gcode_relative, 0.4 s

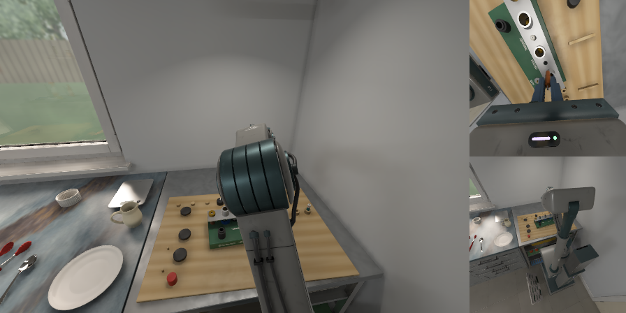R 542 -27 1089, 0 0 -100, 96 -28 0, 11. Base. Camera 13 138 1539, 87 -13 -48, -14 -99 0

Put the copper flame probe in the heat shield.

G91 G1 X-1.2 Y9.5 Z-32.3 A0.0 B0.0 C0.0 S0.0
